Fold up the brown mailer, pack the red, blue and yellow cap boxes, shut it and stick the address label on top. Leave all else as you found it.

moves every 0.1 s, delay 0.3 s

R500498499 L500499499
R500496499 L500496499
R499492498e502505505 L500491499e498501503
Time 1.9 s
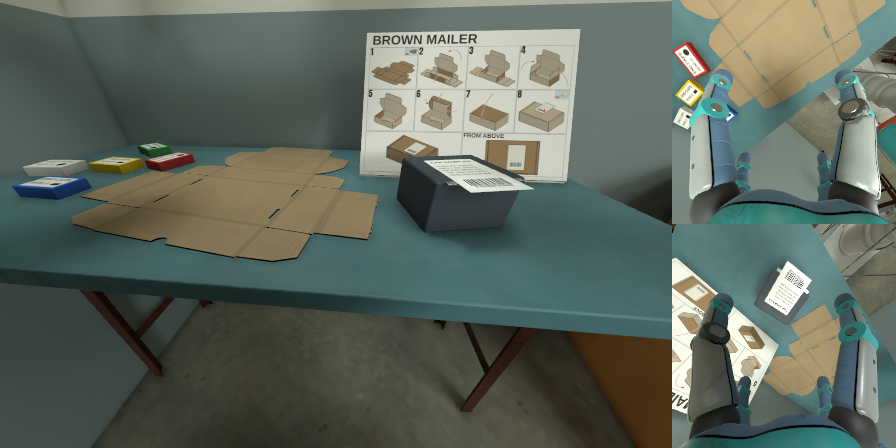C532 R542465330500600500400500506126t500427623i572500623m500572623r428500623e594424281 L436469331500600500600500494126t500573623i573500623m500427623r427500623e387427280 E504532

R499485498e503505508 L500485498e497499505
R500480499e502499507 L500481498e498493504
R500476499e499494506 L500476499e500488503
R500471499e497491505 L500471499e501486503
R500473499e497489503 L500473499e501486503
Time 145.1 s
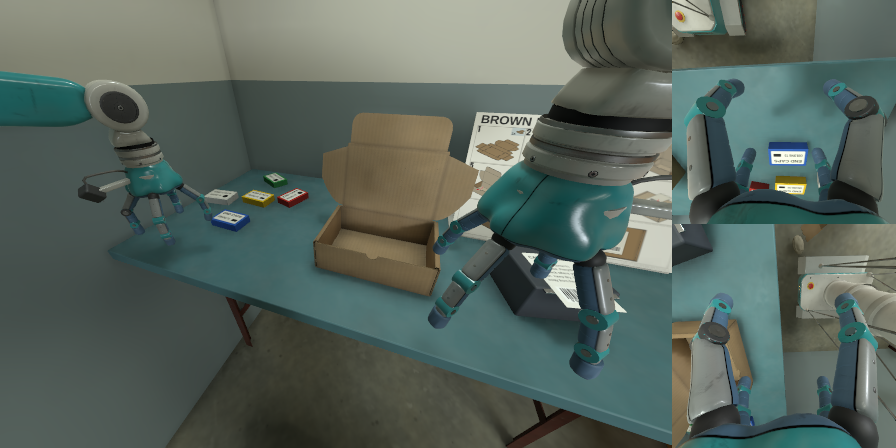C534 R542543289500600500408500460126t500427623i573500623m500572623r428500623e606495257 L416563347500600500408500460108t500560623i561500623m500439623r439500624e374495291 E521535

hold
hold
B501500500
R500498500 B509500500
B523500500
B537500500
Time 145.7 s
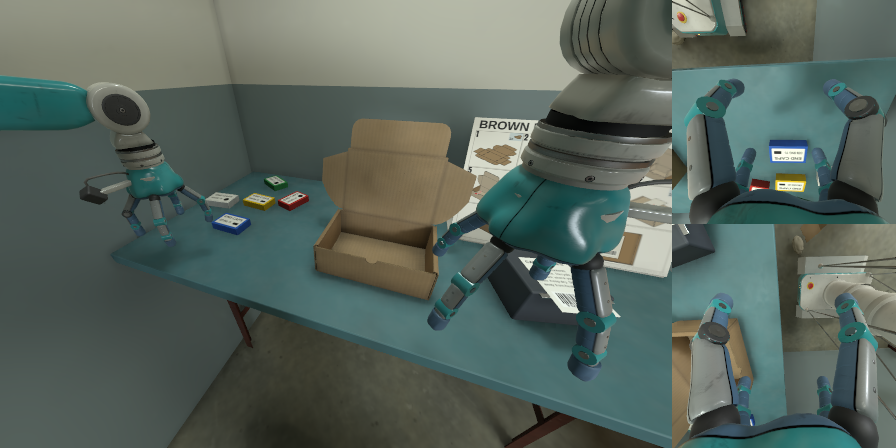C534 R542543289500600500408500460126t500427623i573500623m500572623r428500623e606494257 L416563347500600500408500460108t500560623i561500623m500439623r439500624e374496291 E521535

B546500500
B550500500
B548500499
B540500499
B529500499
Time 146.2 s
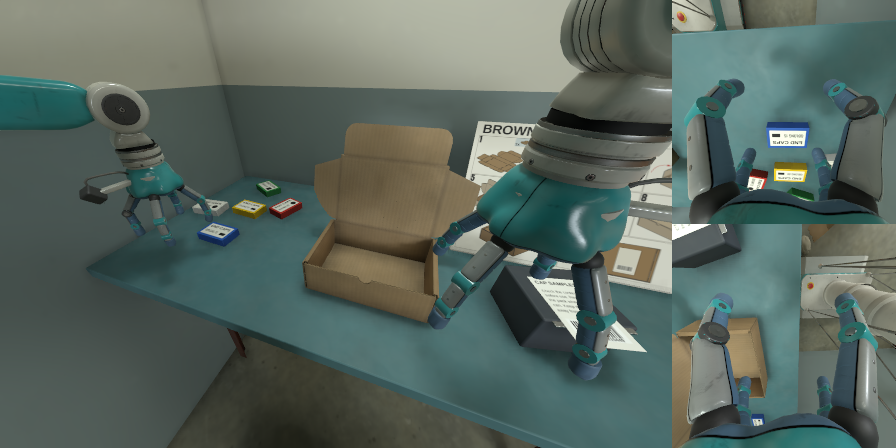C534 R542543289500600500408500460126t500427623i573500623m500572623r428500623e607494259 L416563347499600500408499460108t500560623i561500623m500439623r439500624e375496293 E521535

hold
hold
R498497495
hold
hold
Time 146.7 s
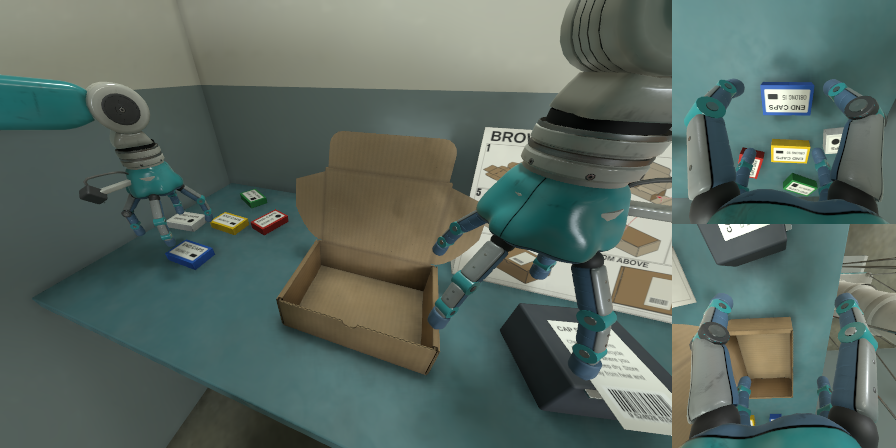C534 R542543289500600500408500460126t500427623i573500623m500572623r428500623e606494256 L416563347499600499408499460108t500560623i561500623m500439623r439500624e374496290 E521535

hold
hold
R518498492 L498516500t500495500i496500500m500504500r503500500
R538498488 L498534503500501500500t500487500i488500500m500512500r511500500
R546498485 L499539502m500512500
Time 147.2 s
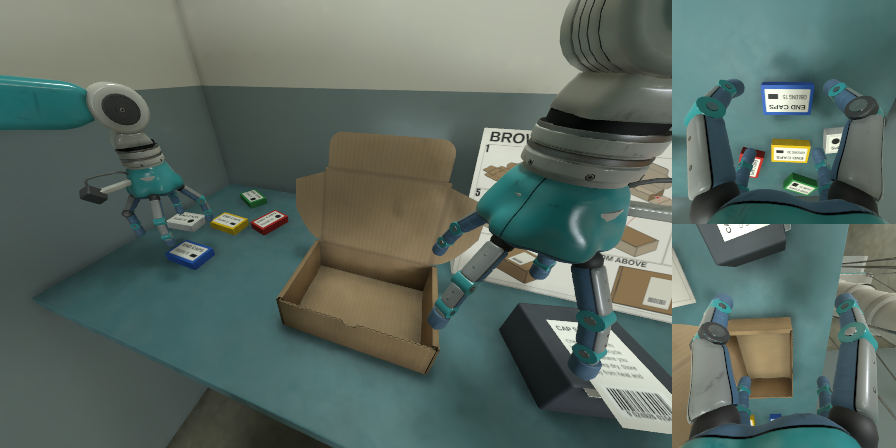C534 R542543289500600500408500460126t500427623i573500623m500572623r428500623e606494257 L416563347500600500408499460108t500560623i561500623m500439623r439500624e374496291 E521535

R544498484 L499534502501501499500i489500500m500512500r511500500
R543498485 L498529501t500497500i489500500m500511500r511500500
R541497486 L499522500t500497500i495500500m500505500r509500500
R525498491 L500512499t500499500i501500500m500499500r499500500
R507499497 Lt500502500i494500499m500506499r503500499
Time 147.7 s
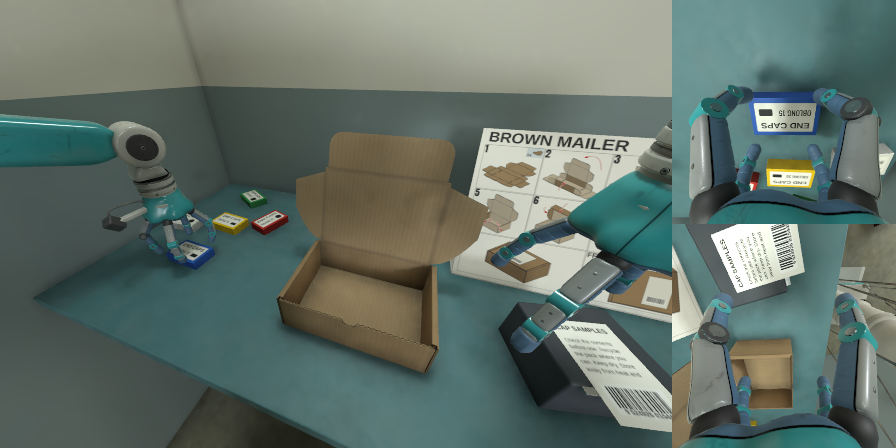C534 R562543282500600500408500460126t500427623i573500623m500572623r428500623e624490241 L415581349500600500408500462082t500548623i548500623m500453623r451500624e379506291 E521535

Lt500498500i487500498m500513498r510500498
Lt500493500i482500498m500518498r515500498
Li484500498m500516498
Li484500498m500514498r511500499
L500500499
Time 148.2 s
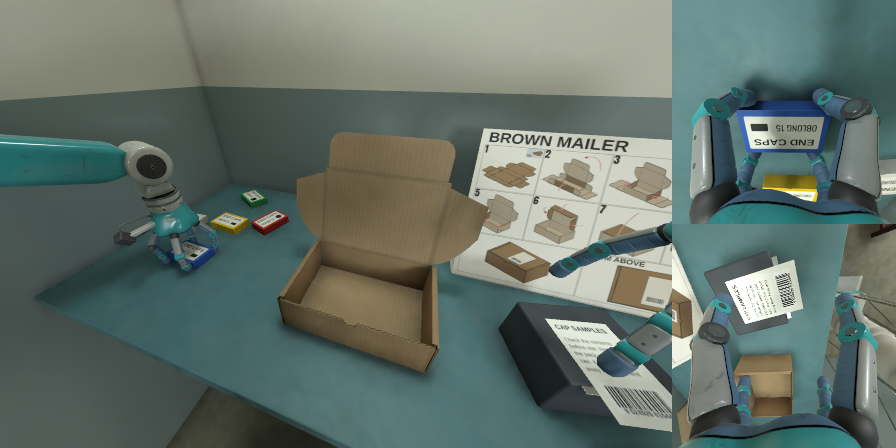C534 R571542279500600500408500460126t500427623i573500623m500572623r428500623e628489236 L415585349500600500408500462079t500548623i546500623m500456623r456500623e380507290 E521535

Lm501514498
hold
hold
hold
Li484501498m501514498r511501499
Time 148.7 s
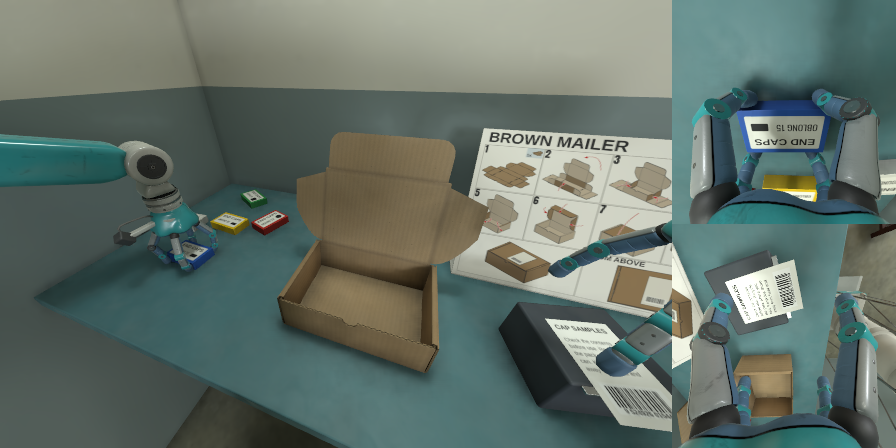C534 R571542279500600500408500460126t500427623i573500623m500572623r428500623e628489236 L415585349500600500408500462078t500548623i545500623m500456623r457500623e380507291 E521535

R500499501 Li484501498m502514498r511501499
Li484501498m502514498r511501499
R500498500 Li484502498m502514498r511502499
Li484502498m502514498r511502499
Li484502498m502514498r510502499
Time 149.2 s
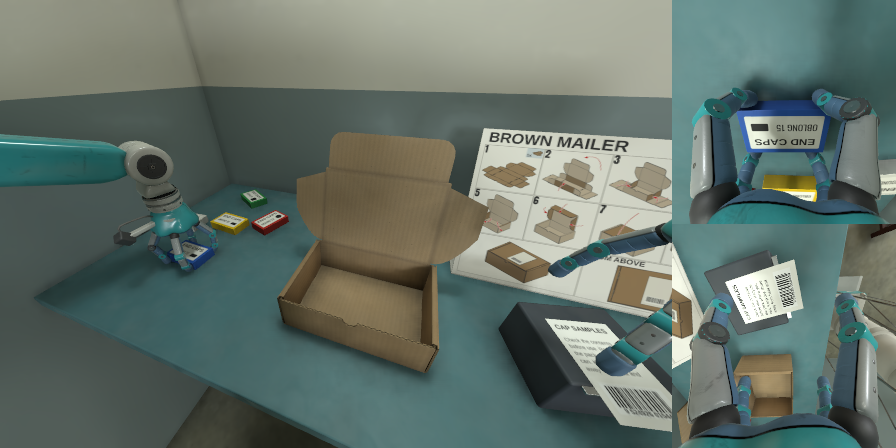C534 R571542280500600500408500460126t500427623i573500623m500572623r428500623e628489236 L415585349500600500408500462078t500548623i545500623m500456623r457500623e380507291 E521535

L500499499i484502498m502514498r511502499
L500492499i484502498m503514498r511502499
L500485499i484502498m503514498r511502499
L499480500i484502498m503514498r510502499
L502480498500501500500i483502498m503514498r510502499
L514482494500507500500i483502498m503514498r510502499
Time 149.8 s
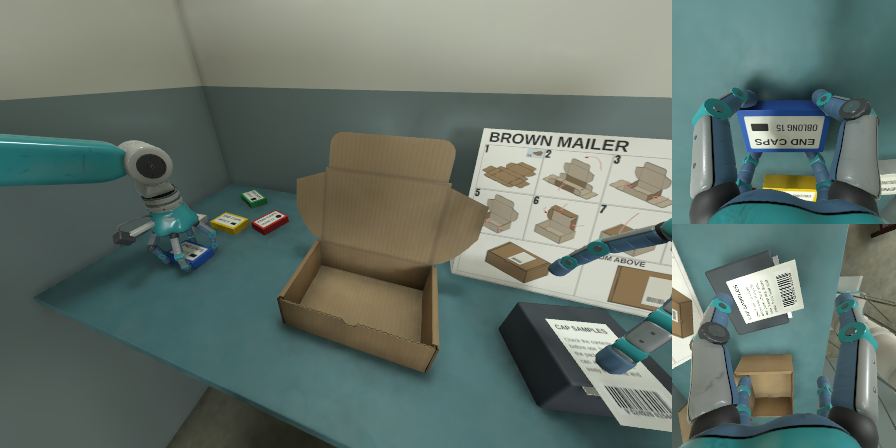C534 R571542279500600500408500460126t500427623i573500623m500572623r428500623e628489236 L415583348500600500408500462077t500547623i545500623m500456623r457500623e379506290 E521535

L528484490500515500500i484502498m503514498r510503499
L540482485500521500500i484503498m503514498r510503499
L548480482500525500500i484503498m503514498r510503499
L551479481501527500500i484503498m503514498r510503499
L551480481500527500500t500493499i484503498m503514498r510503499
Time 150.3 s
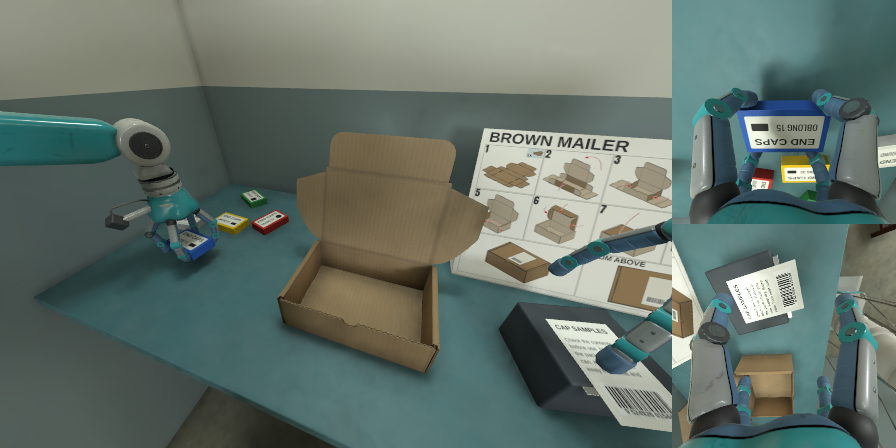C534 R571542279500600500408500460126t500427623i573500623m500572623r428500623e628489236 L426573345500600500402500481077t500547623i545500623m500456623r457500623e379503293 E521535

L551479480500527500500i484503498m503513498r510503499
L550479481500527500500i484503498m503513498r510503499
L550480481500527500500i484503498m503513498r510503499
L550482481500526500500i484503498m504513499r510503499
L551490480500526500500i484503498m504513499r510503499
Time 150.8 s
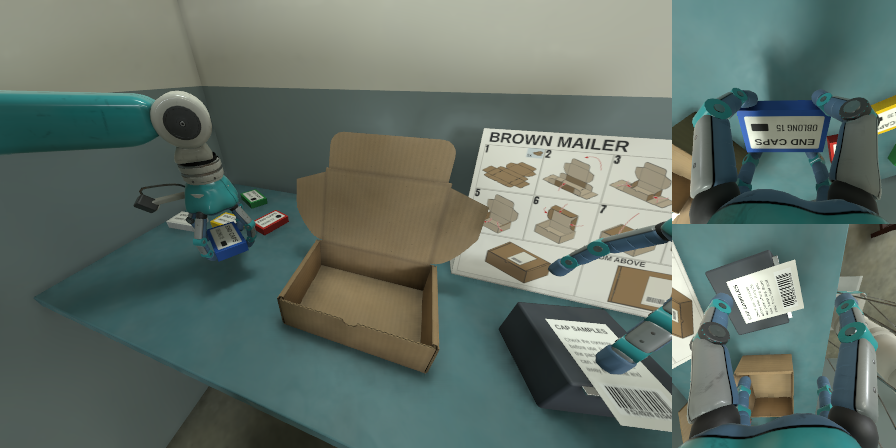C534 R571542279500600500408500460126t500427623i573500623m500572623r428500623e628489236 L455563335500600500405500532077t500547623i545500623m500456623r457500623e391505302 E521535

L552498480500527499500i483503498m504513498r509503499
L551506481500527499500i483503498m504514498r509503499
L550510481500526500500i483503498m504513498r509503499
L544510483501522500500i484503498m504513498r509503499
L535508486501518499500i484503498m504513498r509503499
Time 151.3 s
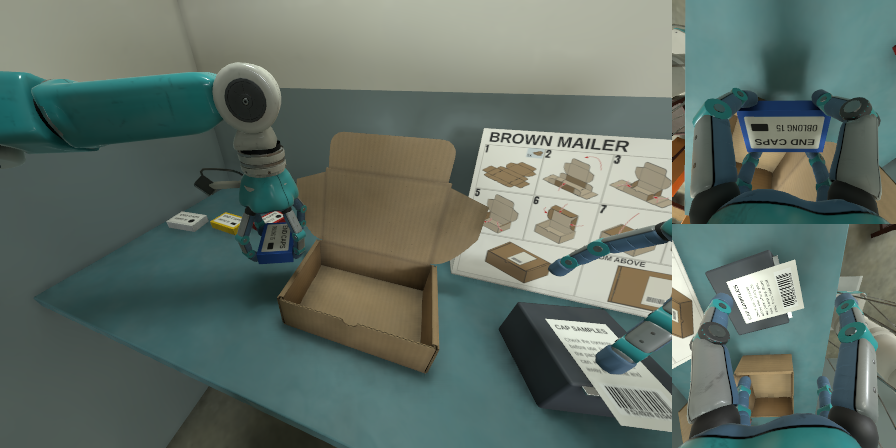C534 R571542279500600500408500460126t500427623i573500623m500572623r428500623e628489236 L484560324500600500434500575077t500547623i545500623m500456623r457500623e413508311 E521535

L519504491500510499500i484503498m504513498r509503499
Li484503498m504513498r509503499
L499498500500500500500i484503498m504513498r509503499
Li484503497m504513498r509503499
L500500499i484503497m504513498r509504499
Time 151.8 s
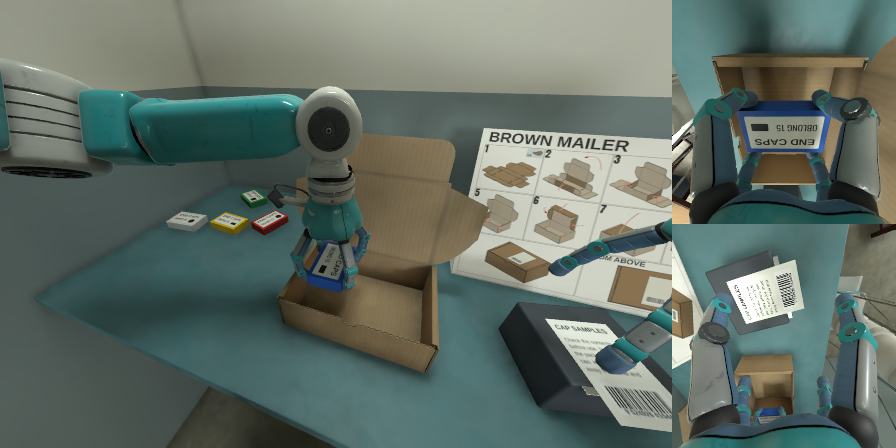C534 R571542279500600500408500460126t500427623i573500623m500572623r428500623e628489236 L499564319500600500456500590077t500547623i545500623m500456623r457500623e427510312 E521535

L500509499t500493499i484503497m504513498r509504499
L500519500i484504498m504513498r509504499
L500529500i484504498m504513498r508504499
L500535500i484504498m505513498r508504499
L500532499i484504498m505513498r508504499
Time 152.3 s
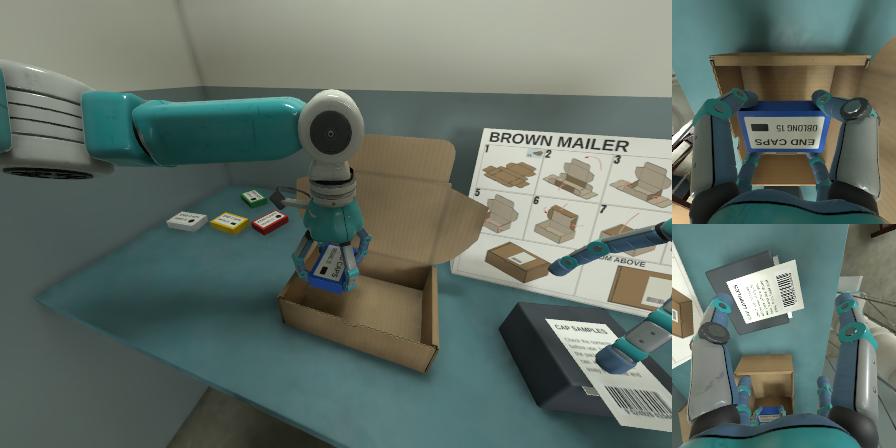C534 R571542279500600500408500460126t500427623i573500623m500572623r428500623e628489236 L499568319500600500456500590077t500547623i545500623m500456623r457500623e428511311 E521535

L500524499i484504498m505513498r509504499
L500515499i484504498m505513498r509504499
L500508500i484504498m505512498r508504499
Lt501493500i484504498m505512498r508504499
Li484504498m505512498r508504499
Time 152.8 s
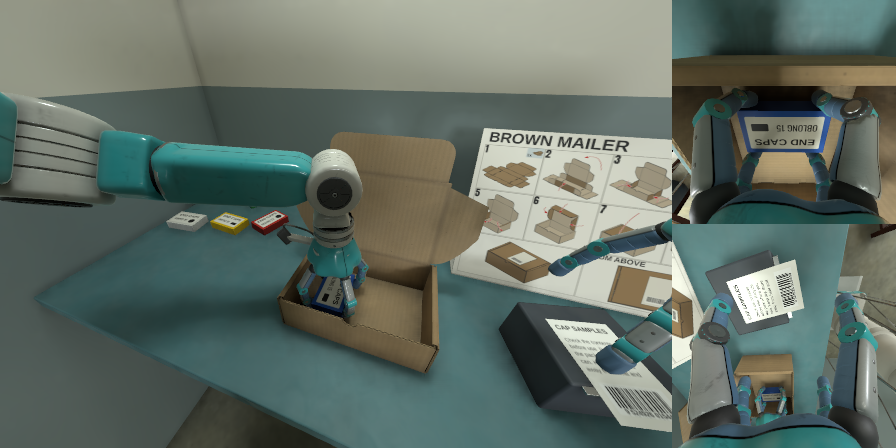C534 R571542279500600500408500460126t500427623i573500623m500572623r428500623e628489236 L499584319500600500456500590077t500547623i545500623m500456623r457500623e430517307 E521535

Li484504498m505512499r508504500
Li484504498m505512499r508504500
Lt501492499i483504498m505512498r508504499
Li483504498m505513498r509504499
Li484504498m505513498r509504499
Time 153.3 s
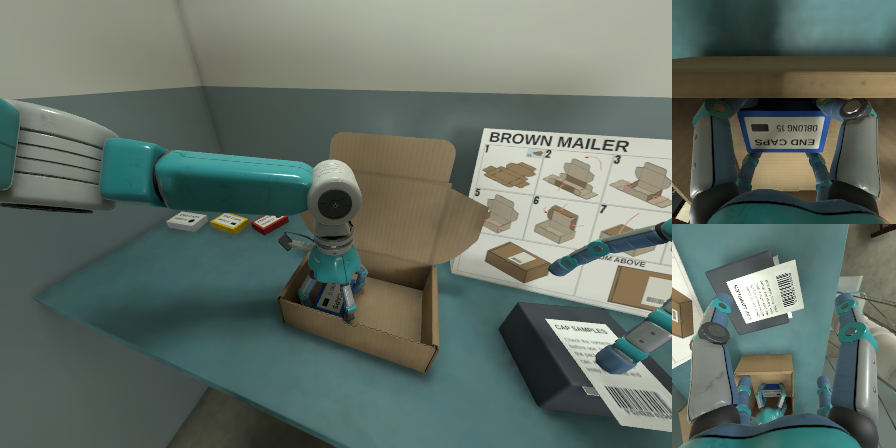C534 R571542279500600500408500460126t500427623i573500623m500572623r428500623e628489236 L499585319500600500456500590077t500546623i545500623m500456623r457500623e430517307 E521535

L500499500i484504498m505512498r509504499
Li484504498m505512498r509504499
Li484504498m505512499r509504499
Li484504498m505512499r509504499
Li484504498m505512499r508504499
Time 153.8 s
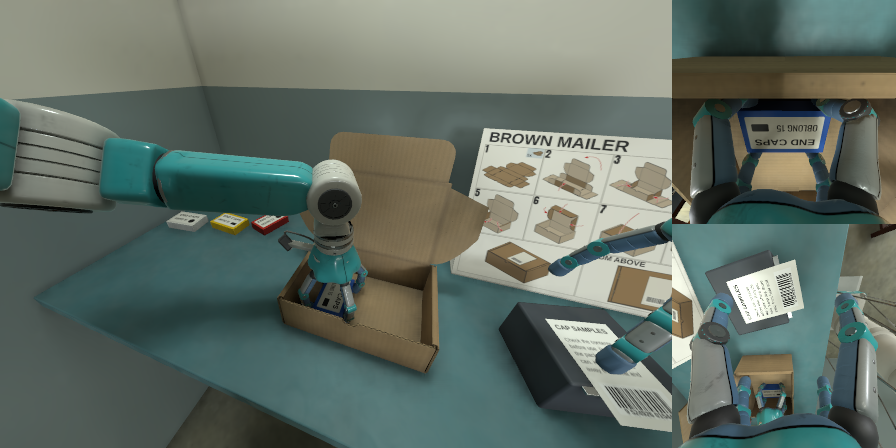C534 R571542279500600500408500460126t500427623i573500623m500572623r428500623e628489236 L499585319500600500456500590077t500546623i545500623m500456623r457500623e430517307 E521535

Lt500496500i492502500m503506500r504502500
Lt500501500i500500501m500501500r501500500
L500498500t500502500i501500500m500499500r499500500
Lt500502500i502500500m500497500r497500500
L500488499t500503500i503500500m500496500r496500500
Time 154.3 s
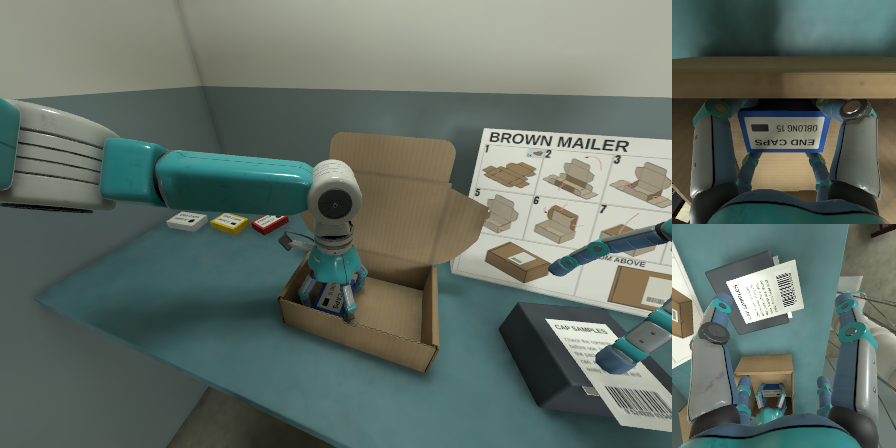C534 R571542279500600500408500460126t500427623i573500623m500572623r428500623e628489236 L499585319500600500456500590078t500547623i545500623m500455623r456500623e430517307 E521535

L499470499t500507500i508500500m500491500r490500500
L499458499t500514500i515500500m500485500r484500500
L499456499t500510500i511500500m500488500r488500500
L491464502500496500500t500505500m500494500
L476479508500489500500
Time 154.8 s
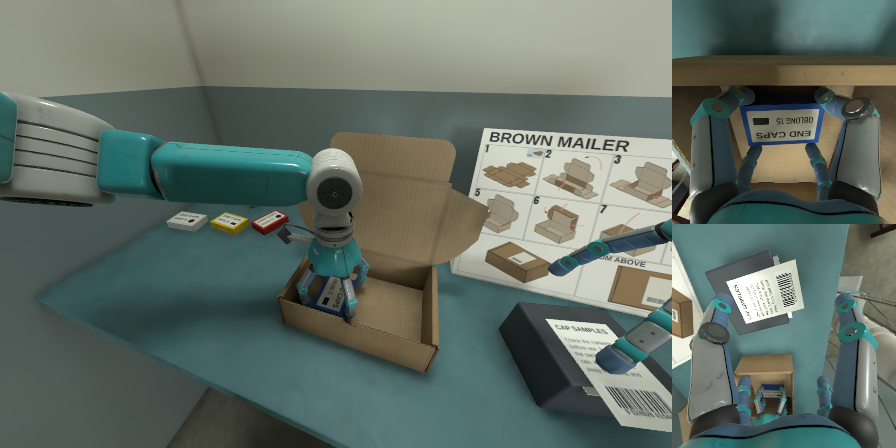C534 R571542279500600500408500460126t500427623i573500623m500572623r428500623e628489236 L499574319500600500456500590097t500556623i555500624m500445623r446500624e428513310 E521535

L461489514500483500500
L450491518499477500500
L445489520499474500500
L443489521500474500500
L445491523500474500500
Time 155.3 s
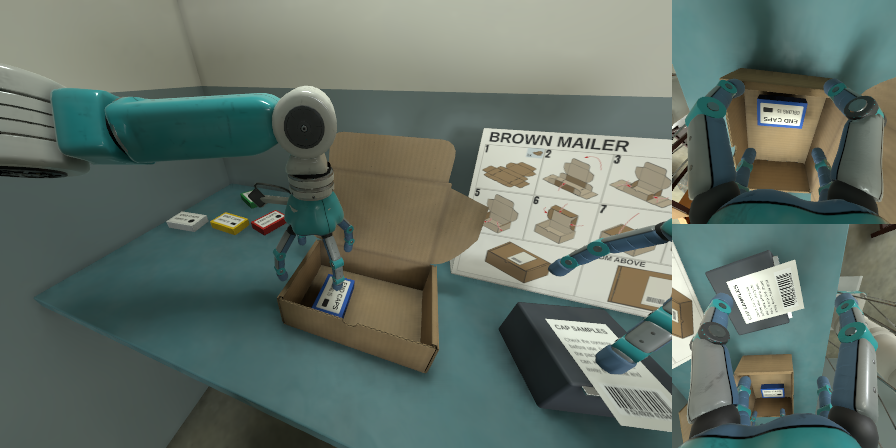C534 R571542279500600500408500460126t500427623i573500623m500572623r428500623e628489236 L483562325500600500435500576108t500561623i561500624m500439623r439500624e413508310 E521535

L449495528500473500500
L455501535500474500500
L461507542499474500500
L464510547499474501500
L466512548500474501500
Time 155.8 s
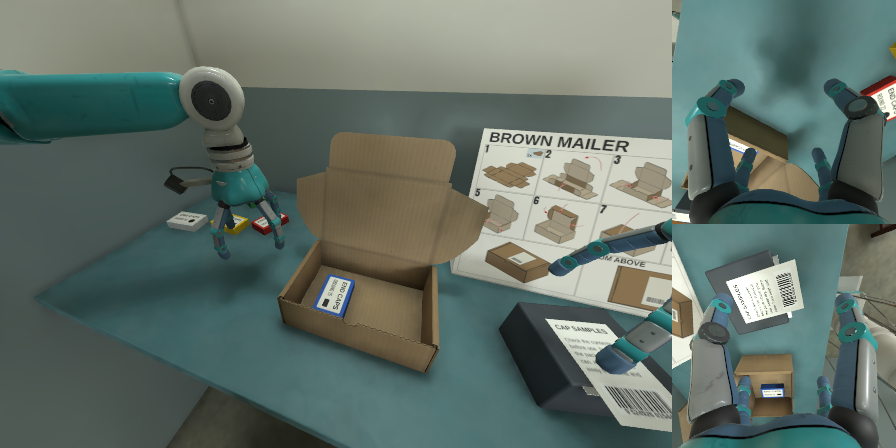C534 R571542279500600500408500460126t500427623i573500623m500572623r428500623e628489236 L454560340501600500406501535108t500561623i561500624m500439623r439500624e392502304 E521535

L466512548501474500500
L465511549501474500500
L468511545500476500500
L473509538500480500500
L482505525501486501500
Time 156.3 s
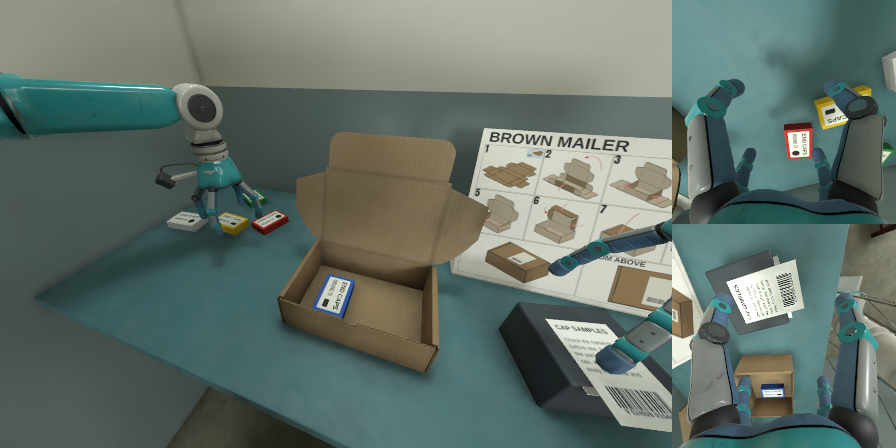C534 R571542279500600500408500460126t500427623i573500623m500572623r428500623e628489236 L434566366501600500401501485108t500561623i561500624m500439623r439500624e396502307 E521535

L492501510
hold
hold
L499499499500500500500
hold
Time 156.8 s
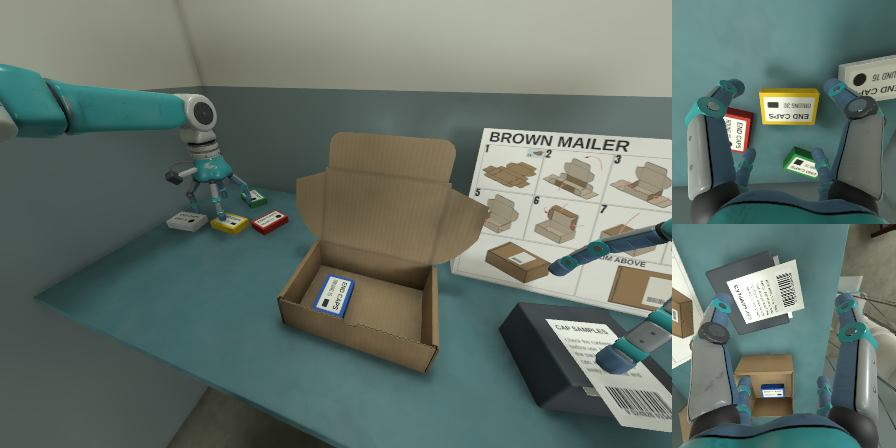C534 R571542279500600500408500460126t500427623i573500623m500572623r428500623e628489236 L426569378500600500407500464108t500561623i561500624m500439623r439500624e404501311 E521535

hold
L499517503t500491500i493500500m500508500r507500500
L497535507t500487500i489500500m500511500r511500500
L498536506500501500500i489500500m500511500r511500500
L499527503t500494500i489500500m500511500r511500500
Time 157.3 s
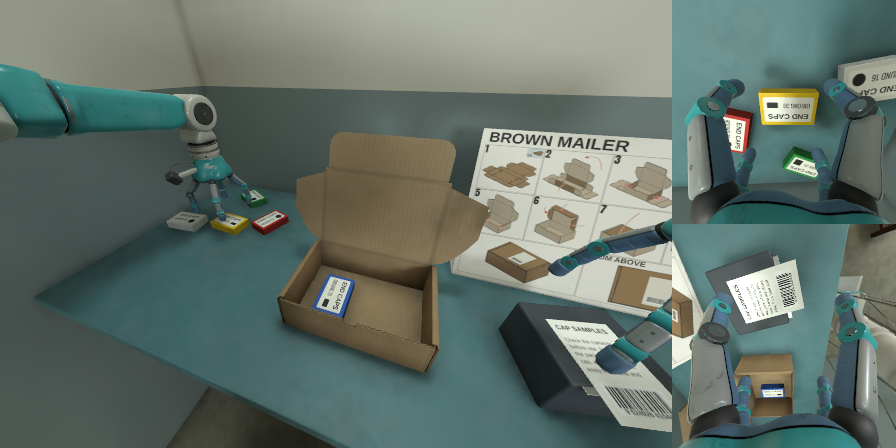C534 R571542280500600500408500460126t500427623i573500623m500572623r428500623e628489236 L426573378500600500407500464105t500559623i559500624m500441623r441500624e406502311 E521535

L500514500t500497500i489500500m500510500r511500500
Lt500496500i496500500m500505500r504500500
Lt500505500i499500500m500501500r500500499
Lt500501500i493500499m500507499r506500499
Lt500496499i486500498m500513498r513500498
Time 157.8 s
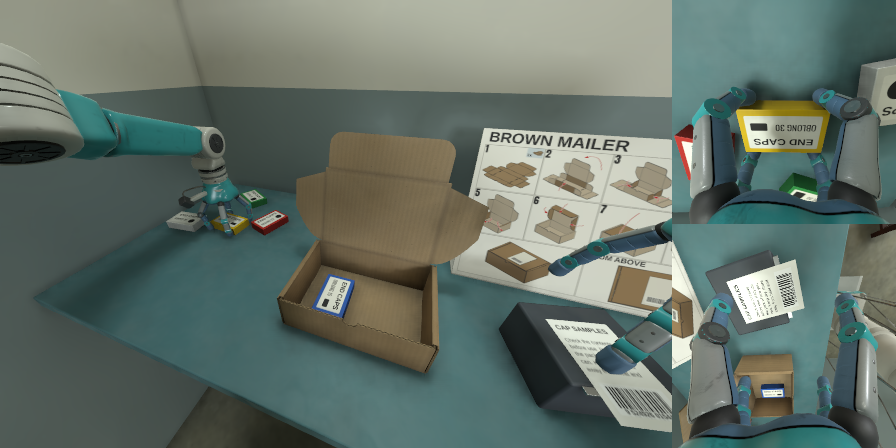C534 R571542279500600500408500460126t500427623i573500623m500572623r428500623e628489236 L425585380500600500406500465081t500548623i546500624m500454623r454500624e418505313 E521535

Lt500491500i483500498m500517498r516500498
Lt500492500i483500498m500516498
hold
hold
L500491499
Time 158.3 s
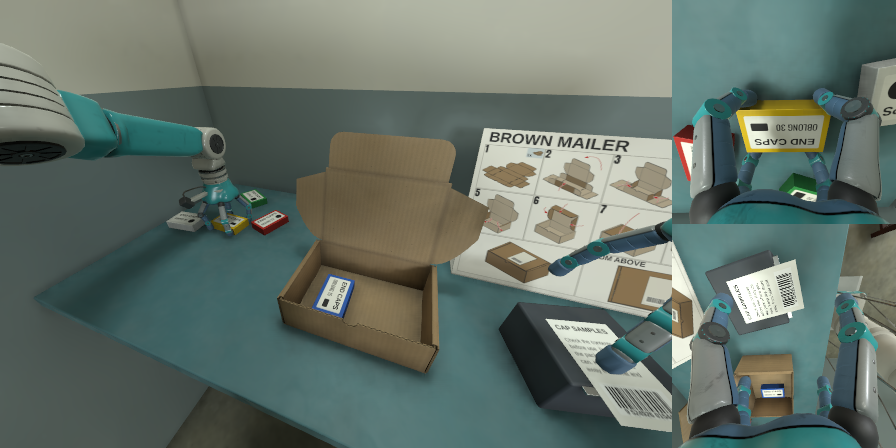C534 R571542279500600500408500460126t500427623i573500623m500572623r428500623e628489236 L425585380500600500406500465078t500548623i545500623m500456623r458500623e418505313 E521535

L499483499
L499480499
L501481497500501500500
L510483487500505500500
L521484475500511499500
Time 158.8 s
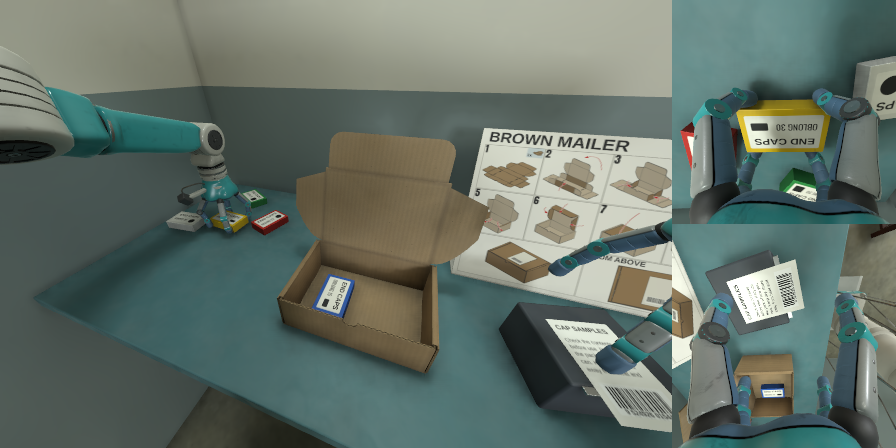C534 R571542279500600500408500460126t500427623i573500623m500572623r428500623e628489236 L425581380500600500406500465078t500548623i545500623m500457623r458500623e412504312 E521535

L529483464500516499500
L535481458500519500500
L538480456500521500500
L539480455500521500500
L538480455500521500500
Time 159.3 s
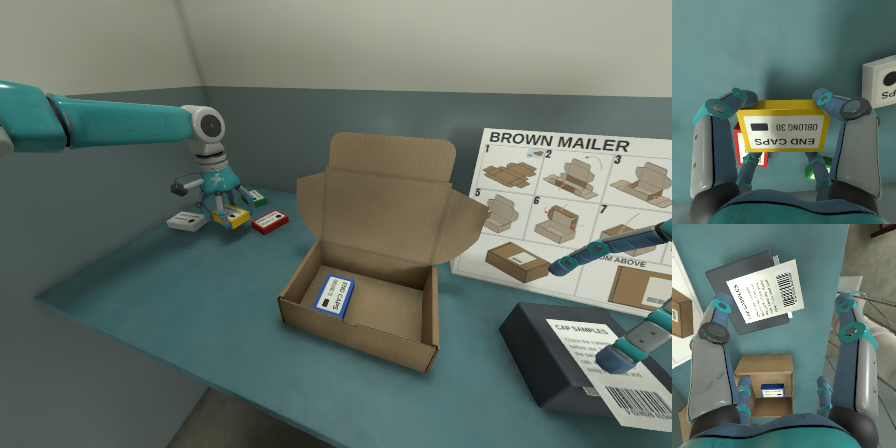C534 R571542279500600500408500460126t500427623i573500623m500572623r428500623e628489236 L435572368500600500401500483078t500548623i545500623m500457623r458500623e399505307 E521535

L537480456500521500500m501515498
L538479456500521499500m501515498e505497505
L539481458499521499500m502515498
L543487461499521500500m502515498
L548493466500521500500m502515498
